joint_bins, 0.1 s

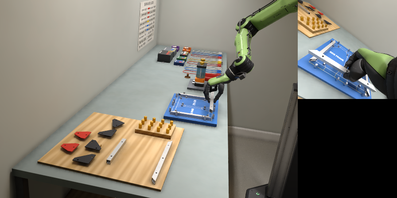R joints -34 48 104 -75 108, 249 -507 74, 0 -7 -100, 14 -99 7, 9, tips 14 35 124, 23 59 125, 5 59 125, -10 43 56. Torso joints 907. Base. Camera 1661 -326 592, -88 -31 -36, -36 93 7

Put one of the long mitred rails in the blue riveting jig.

127 128 127 130 129 0 128 128 128 128 128 128 128 128 128 128 128 128 128 128 128 128
